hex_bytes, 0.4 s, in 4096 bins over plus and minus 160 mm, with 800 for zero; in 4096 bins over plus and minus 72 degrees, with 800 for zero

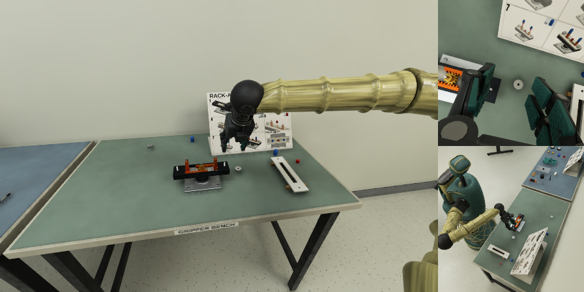R 51 328 545, -8 87 49, 99 1 15, 58. Head -14 32. Camera 487, 0 53 85, 100 0 0

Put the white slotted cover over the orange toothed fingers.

71FCBE8758026977EB415800800
